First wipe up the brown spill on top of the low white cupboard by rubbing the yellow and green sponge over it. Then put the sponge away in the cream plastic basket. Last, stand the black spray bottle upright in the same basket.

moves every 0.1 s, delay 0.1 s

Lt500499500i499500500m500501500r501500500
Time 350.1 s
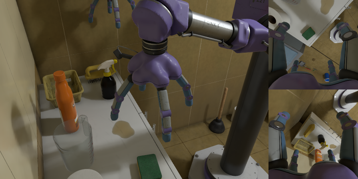C535 R472592528500600500525500403195t500390679i609500679m500609679r391500679 L509608377500600500475500597195t500610679i610500679m500390679r390500679

L499506501503501501500t500488500i488500500m500512500r512500500
L498514502507503504500i488500500m500512500r512500500
L497522502511505506500t500490500i489500500m500511500r511500500
L497526502514506508500t500494500i489500500m500511500r511500500
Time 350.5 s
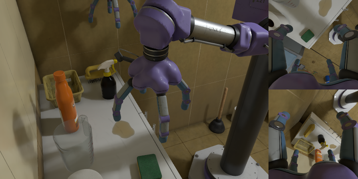C535 R472592528500600500525500403195t500390679i609500679m500609679r391500679 L508613378495599509480490597175t500598679i597500679m500403679r403500679

L496527502515507510500t500495500i490500500m500510500r510500500
L497526501515506511500t500495500i496500500m500504500r504500500
L497523500514505512500t500493500i497500500m500503500r503500500
L497521499514504514500t500500501i493500501m500507501r507500501
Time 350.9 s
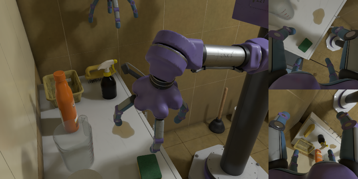C535 R472592528500600500525500403195t500390679i609500679m500609679r391500679 L506624379482593531492467594160t500590679i589500679m500411679r411500679

L498519497513503514500t500490501i476500500m500524500r524500500
L498517494512503515500t500499500i496500500m500504500r504500500
L498515492511502516500t500484499i484500499m500516499r516500499
L500514490511500517500t500503499i513500499m500487499r487500499
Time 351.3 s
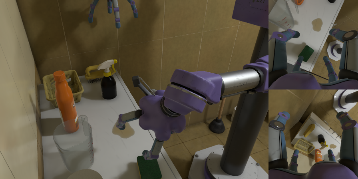C535 R472592528500600500525500403195t500390679i609500679m500609679r391500679 L505631378465580548505450587139t500583680i576500680m500424680r424500680

L501512486510498517500t500504499
L502510482509498517500
L503508481507497516500
L504507482505496514500
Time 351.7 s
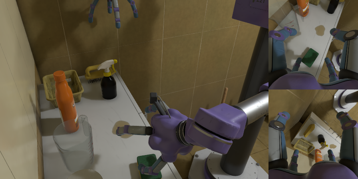C535 R472592528500600500525500403195t500390679i609500679m500609679r391500679 L505635371446563557517442580153t500587679i587500679m500414679r414500679

L503504487503497510500
hold
hold
hold
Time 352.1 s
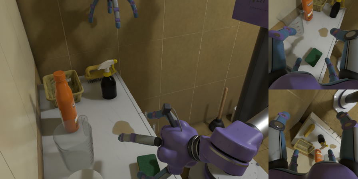C535 R472592528500600500525500403195t500390679i609500679m500609679r391500679 L505635368440556557520442579154t500587679i587500679m500413679r413500679

L499503501
L495513505
L491524509501499500500
L492528507
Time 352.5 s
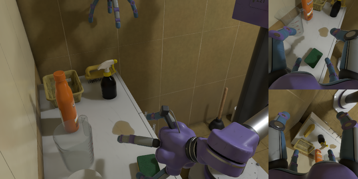C535 R472592528500600500525500403195t500390679i609500679m500609679r391500679 L503641370440556557519441578154t500587679i587500679m500413679r413500679

L496527504
L499522502
L501517501t500498500i498500500m500502500r502500500
L504509502
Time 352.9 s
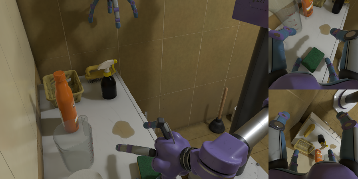C535 R472592528500600500525500403195t500390679i609500679m500609679r391500679 L502651371439555557519441578153t500587679i587500679m500413679r413500679

L508504503499499500500t500496500i495500500m500504500r504500500
L511502503500497500500t500491500i489500501m500511501r511500501
L513501502500496500500t500497500i495500500m500505500r505500500
L514502502500497500500t500499500
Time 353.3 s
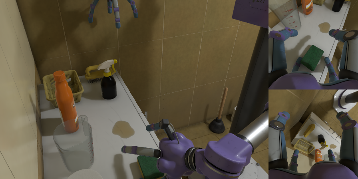C535 R472592528500600500525500403195t500390679i609500679m500609679r391500679 L507652372437556554516441579138t500579679i579500679m500421679r421500679

L513502503500497500500t500501500i499500500m500502500r501500500
L512502504501496500500t500498500m500502500r502500500
L511502506501496500500t500496500i496500500m500504500r505500500
L510502509500497501500t500495500r504500500
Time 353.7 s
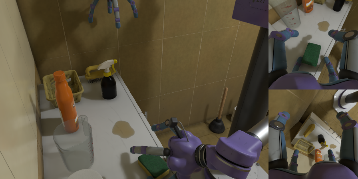C535 R472592528500600500525500403195t500390679i609500679m500609679r391500679 L512653374434556551511441580136t500579679i578500679m500423679r423500679

L508502510500497501500t500501500i499500500m500501500r501500500
L505501506t500492500i488500500m500513500r512500500
Lt500499500i499500500m500501500r501500500
Lt500489499i487500499m500513499r514500499
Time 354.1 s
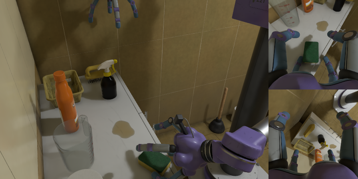C535 R472592528500600500525500403195t500390679i609500679m500609679r391500679 L514653376433556549510441580123t500573679i570500679m500430679r430500679

Lt500502500i505500500m500495500r495500500
Lt500499500i502500500m500498500r497500500
L500501500t500502500
L501501499i499500500m500501500r501500500
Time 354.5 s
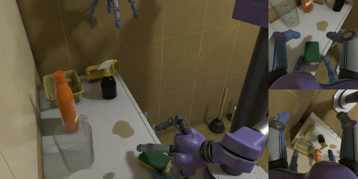C535 R472592528500600500525500403195t500390679i609500679m500609679r391500679 L514653376433555549510441580124t500572679i572500679m500429679r428500679

L501502499t500493500i489500499m500511499r511500499
L500502499t500495500i495500500m500505500r505500500
L500502499500500499500t500493499i491500499m500509499r509500499
L501501498t500484498i480500497m500520497r520500497
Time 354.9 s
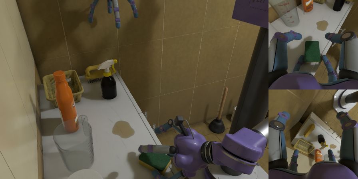C535 R472592528500600500525500403195t500390679i609500679m500609679r391500679 L514654376433556549510441580111t500566678i565500679m500436678r435500679

L501502498t500496500i494500500m500506500r506500500
Lt500490499i486500498m500514498r514500498
L500501499t500504502i508500502m499492502r492499502
L500501498t500501501i505500501m499494501r494499501
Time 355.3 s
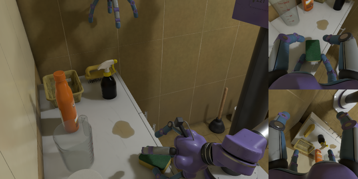C535 R472592528500600500525500403195t500390679i609500679m500609679r391500679 L515655375433556549509441580089t500556678i551500677m501447678r447501678

L501502498m498492502r492499502
L501502498i500500501m499499500r498499500
Lt500493499i489500498m500512498r512500498
L500501499t500495500i496500500m500505500r505500500
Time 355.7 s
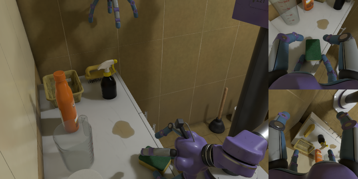C535 R472592528500600500525500403195t500390679i609500679m500609679r391500679 L515655374433556549509441580095t500557679i555500679m500442679r442500679

L500502498t500496500i498500500m500505500r505500500
Lt500496499i494500499m499507499r506499499
L501502499t500486496i479500494m499521494r521499494
L501502499t500496501i496500501m499505500r505499500
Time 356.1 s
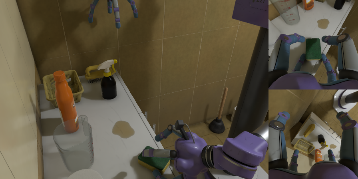C535 R472592528500600500525500403195t500390679i609500679m500609679r391500679 L515656374433556549509441580077t500549677i545500677m501451678r450501678

L501502498t500499502m499501501r502499501
Lt500500501i499500501m498505500r505498500
L501502499t500498500i500500501m498504500r504498500
Lt500492498i489500497m498512497r512498497
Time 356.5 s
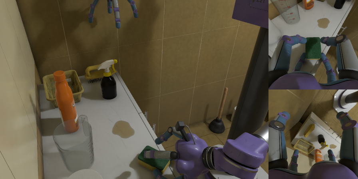C535 R472592528500600500525500403195t500390679i609500679m500609679r391500679 L515656373433556549509441580073t500546678i543500678m502453679r452502679

Lt500483494i477500491m498525491r525498491
L498499501t500498500i495500499m498506499r506498499
L490492508t500507503i511500504m497495502r496497502
L479486516i517500506m495490504r490495504
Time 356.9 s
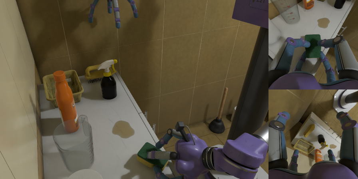C535 R472592528500600500525500403195t500390679i609500679m500609679r391500679 L515657373433556549509441580056t500537676i530500674m504461677r461504677

L466488523500501500500m495494502r495495502
L459494528500502499500r498496500
L457497533500503499500m496501500r501496500
L460498536499503499500m497503499r503497499
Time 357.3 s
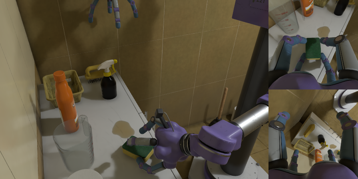C535 R472592528500600500525500403195t500390679i609500679m500609679r391500679 L497652386435556551512441580074t500545679i544500679m500450680r450500680

L467499534498503499500m497504499r505497499
L475499528498503500500m497505498r506498498
L487500516499502500500m498506498r506498498
L496500505m498506498r507498498
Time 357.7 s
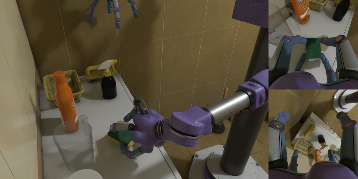C535 R472592528500600500525500403195t500390679i609500679m500609679r391500679 L487652398438558553515442580073t500545679i545500679m500452680r452500680

Lm498506498
Lm498506498r507498498
Lm498507498
hold
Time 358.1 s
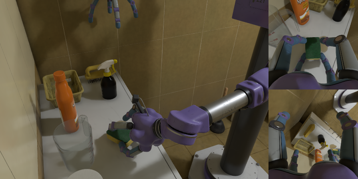C535 R472592528500600500525500403195t500390679i609500679m500609679r391500679 L487652398438558553515442580071t500545679i545500679m500454679r454500679

Lr506498499
Lm497506499
hold
hold
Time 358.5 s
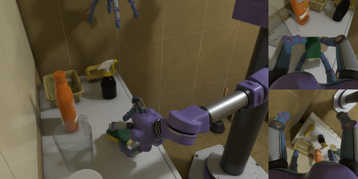C535 R472592528500600500525500403195t500390679i609500679m500609679r391500679 L487652398438558553515442580069t500545679i545500679m500455679r456501679

Rt500503500i497500500m500497500r503500500 L492508507
Rt500512500i488500500m500488500r512500500 L486516514
L493515520500502500500r504497499
Rt500509499i489500499m500489499r511500499 L506510521499504500500
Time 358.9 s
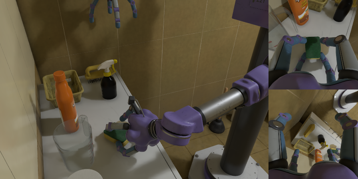C535 R472592528500600500525500403179t500401679i599500679m500599679r401500679 L483657403439557554516442580069t500545679i545500679m500456679r456501679

Rt500506500i489500500m500489500r511500500 L515505522499506500500r504496498
Rt500505500i489500500m500489500r511500500 L519501523500507500500
Rt500506500i488500500m500488500r512500500 L520501522500510500500
R498500499500500501500t500507500i489500500m500489500r511500500 L517501522500512500500m496504499
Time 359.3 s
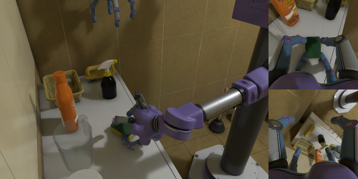C535 R472592528500600500525500403161t500407679i588500679m500588679r412500679 L490658412443558558522443579069t500545679i545500679m500456679r456500678

R488503495498500505500t500508500i488500500m500488500r512500500 L504500523501511500500
R477505492497499510500t500508500i488500500m500488500r512500500 L490500522501508500500r503496499
R467505489496498514500t500509500i488500500m500488500r512500500 L480499513500501500500
R462503485494497516500t500509500i488500500m500488500r512500500 L478500500500493499500r503496500
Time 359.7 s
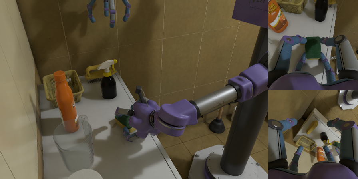C535 R463594525488599496526500403133t500419679i572500679m500571679r429500679 L488658422451558565532443575069t500545679i545500679m500456679r456500678

R461501484494496518500t500510500i488500500m500488500r512500500 L479500489500489499500m497503499
R461499484494495518500t500509500i488500500m500488500r512500500 L479500481500487500500r503496500
R464496482494493518500t500511500i488500500m500488500r512500500 L480500477500486501500
R467494481494492518500t500512500i488500500m500488500r512500500 L483500478499487501500
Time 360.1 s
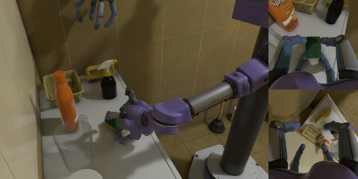C535 R446594517465593486534499406106t500431679i557500679m500557679r443500679 L479658415440557556518442579069t500545679i545500679m500455679r455500679

R470493480495492517500t500512500i495500500m500495500r505500500 L497501487499494500500
R472492480495491516500t500512500i495500500m500495500r505500500 L511501496500503500500
R476490478495490516500t500512500i496500500m500496500r504500500 L518501508500508500500
R479489478495489516500t500503499i494500499m500494499r506500499 L520500517500511500500
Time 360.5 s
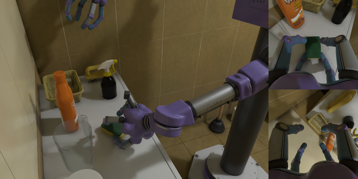C535 R434591509449583476544501410086t500445679i550500679m500550679r450500679 L481658412440558555517442580070t500545679i545500679m500455679r455500679

R482489477495488515500t500511497i480500494m500480494r520500494 L520500523500513500500r504497498
R485488475495487514500t500505499i494500498m500494498r506500498 L520497520501514500500
R489488474495487514500t500514497i485500495m500485495r515500495 L519484513502513500500
R492488474495487513500t500498502i510500503m500510503r490500503 L516470504503511501500
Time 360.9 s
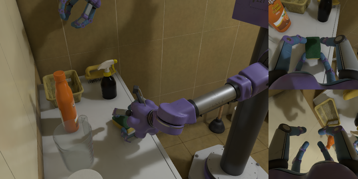C535 R426585497438567459561508421061t500456677i537500676m500537676r463500676 L491655421452557566533442574070t500545679i545500679m500455679r455500679

R496489474496486512500 L506462501503510506500
R498489474496486512500t500494502 L496460501502509512500
R502489474495485512500 L489461502500509516500
R506490474495485511500 L487462503499508518500r504498499
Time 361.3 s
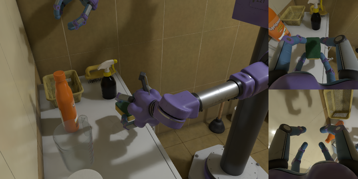C535 R426580485438554443574515434074t500453679i546500678m500546678r454500678 L490639422453549573551448568070t500545679i545500679m500455679r455500679

R509491474496484510500 L487464503499507518500m497504499
R512493474496484509500 L488465503499506518500
R516494476496483508500 L488465503499506518500
R518495477496483508500 L489464503499506518500
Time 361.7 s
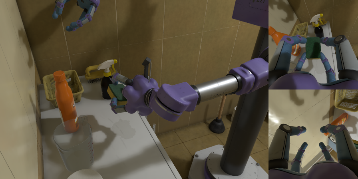C535 R431576473447543427585523452074t500453679i547500678m500547678r453500679 L485623423448538577570466563070t500545679i545500679m500455679r455500679

R521496477496483507500 L490463502499505518500r505497499
R524496478496483506500 L491464502499505518500
R527498480495482506500 L492463502499504519500
R528499482495482505500 L493463502498504519500m497505499
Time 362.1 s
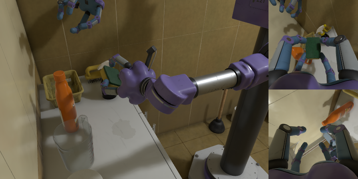C535 R442574463464533413592530473074t500453679i547500678m500547678r453500679 L481606424446525580580488558070t500545679i545500679m500455679r455500679

R531500484496482504500 L494464502498503519500
R533500486496482503500 L494463502498503519500
R535501489496481502500 L495463502498503519500m497505498
R535503491496481502500 L495464502499503518500
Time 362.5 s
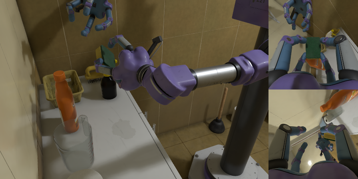C535 R455574458483528405594534493074t500453679i547500678m500547679r453500679 L478592425444514582583511555070t500545679i545500679m500455679r455500679

R531502494497484501500 L497468501499502516500
R526502496497487500500 L498474501499501513500
R515501498498492500500 L499485501499501508500
R505501500 L499495500m497503499
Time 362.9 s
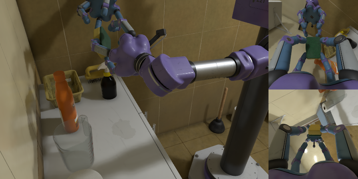C535 R468575455504523403593535512074t500453679i547500678m500547679r453500679 L477579426445503583580531552069t500545679i545500679m500456678r455500679

L500499500
hold
hold
hold
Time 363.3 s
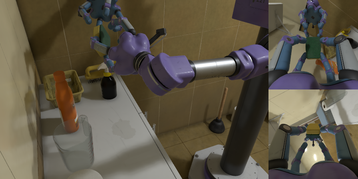C535 R468575455504523403593535512074t500453679i547500678m500547679r453500679 L477578426445503583580531552069t500545679i545500679m500456679r455500679

R500502487
R500505476
R501507471
R501506475500500500500
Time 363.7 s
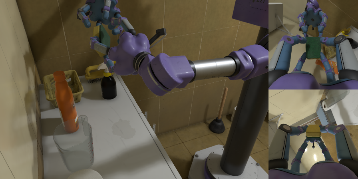C535 R468576448505523403593535513074t500453679i547500678m500547679r453500679 L477578426445503583580531552069t500545679i545500679m500455679r455500679

R502505480t500507498i490500497m500490497r510500497
R501504485t500503500i497500500m500497500r503500500
R501501492t500510497i486500496m500486496r514500496
Rt500498501i502500501m500502501r498500501 Lm497503500
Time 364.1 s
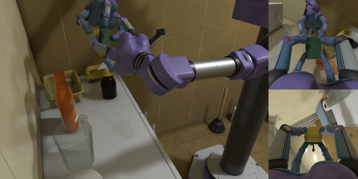C535 R469578440505523403593535513062t500458678i540500677m500540677r460500677 L477578426445503583580531552069t500545679i545500679m500455679r455500679

Rt500498502i504500502m500504502r496500502
Rt500501502i500500503m500500503r500500503
Rt500511500i491500501m500491501r509500501 Lm497504499
Rt500513500i488500500m500488500r512500500
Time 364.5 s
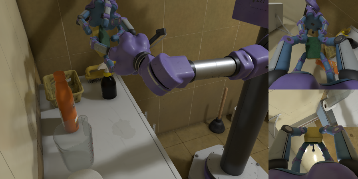C535 R469578440505523403593535513061t500459679i540500679m500540679r460500679 L477578426445503583580531552071t500545679i545500679m500454680r455500679

Rt500507497i490500496m500490496r510500496
Rt500504500i495500500m500495500r505500500 Lm497505498
Rt500509496i487500494m500487494r513500494
Rt500520492i473500487m500473487r527500487 Lm497505498
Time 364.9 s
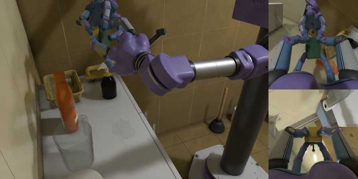C535 R469578440505523403593535513042t500469678i531500678m500531679r469500678 L477578426445503583580531552070t500545679i545500679m500455679r455500679

Rt500527484i463500476m500462476r538500476 Lm497505498
Rt500520489i472501483m500471483r528500483 Lt500505500i506500500m497499499r499497499
Rt500511495i483502491m501483491r517499491 Lt500510500i510500500m497492499r492497499
Rt500505498i491502496m501491496r509499496 Lm496491499r491497499
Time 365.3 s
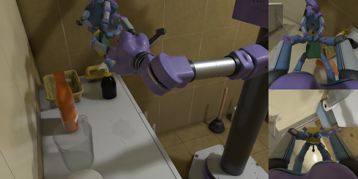C535 R469578440505523403593535513018t500480674i518498672m499518673r482501673 L477578426445503584580531551074t500548679i547500679m500453679r453500679

Rt500502500i495502499m501495498r505499498 Lm497493499r493497499
Rt500501500i497502500m501497499r503499499 Lm497495499r495497499
Rt500501500i499502500m501499500r502499500 Lm498497500r497498499
R500499503t500501500i499502500m501499500r501499500 Lt500505500i505500500m499493500r493498500
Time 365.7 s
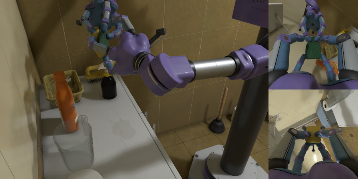C535 R469578440504523403593535513027t500476677i523499676m499523676r477501676 L477578426445503584580531551091t500555679i554500679m498444678r444499678

R498497516t500501500i499501500m501499500r501499500 Lr494499500
R496495529501500501500t500501500i499501500m501499500r501499500 Lm500494500r495500500
R494500534503500507500t500501500i499501500 Li502500500m502500501r499502501
R492508529505499513500m500498499r502499499 Lm502502501r502502501
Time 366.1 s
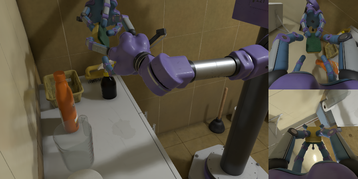C535 R467577450503525403591539513035t500473679i527500679m500528679r473501679 L477578426445503583580531551102t500560679i559500679m498437678r438498678

R491514519506499517500t500501499i498500499
R490516510507499517500m500497499 L500500497500499500500
R490516506508499517500t500502499r503500499 L502501485498497500500
R490516505508499517500i497500499m500497499 L505501470496496501500
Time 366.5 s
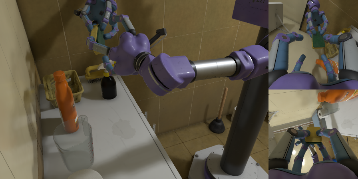C535 R463584457497535406578559519037t500472679i529500679m500529679r471500679 L477578423443504582579532553100t500560679i559500679m500440679r440500679

R490516506508499517500r503500499 L508501457494494501500
R490515507509498517500 L510501450492493502500
R490514508509498516500i497500499 L512501447491492501500
R490514508509498516500 L514500447491492501500
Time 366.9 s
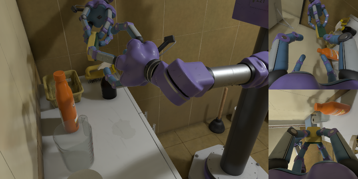C535 R458591460490544411561574530038t500472679i529499680m500529680r471501680 L481579402435512575573539556100t500560679i559500679m500440679r440500679

R490515508509498516500r503499499 L516499448492492501500
R489514508509498516500 L517499449491492501500
R488514508510497516500 L518497450491492501500
R486514508510497516500r503500499 L519496451491492501500
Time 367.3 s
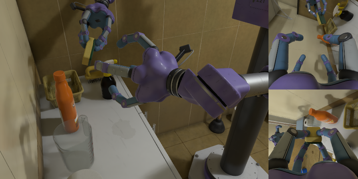C535 R453598464482552417540581542038t500472679i529499680m499529680r471500680 L488579380427520565565548559100t500560679i559500679m500440679r440500679

R485515508511498515500 L521495451490492501500
R485515508512498514500 L522494453490493500500
R485515508512498514500 L521494459492493500500
R485515507512497514500 L517495467493494500500
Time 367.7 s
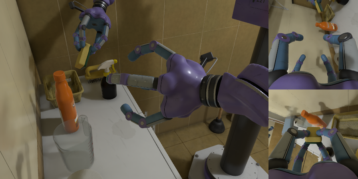C535 R446604468472560425520580557038t500472679i529499680m499529680r471500680 L497577359420528553558557558100t500560679i559500679m500440679r440500679

R485515508513497514500 L510498482
R485515509513497513500 L503499494
R486514509513496512500 L500500500
R486513509514496512500
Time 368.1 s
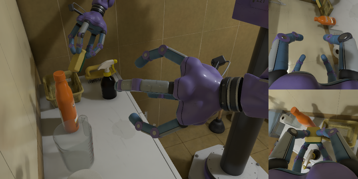C535 R440610471465566434503571570038t500472679i529499680m499529680r471501680 L500576354419530550557559558100t500560679i559500679m500440679r440500679

R487513510514496512500
R488512510514496512500
R490511509513496510500
R492508507510496507500
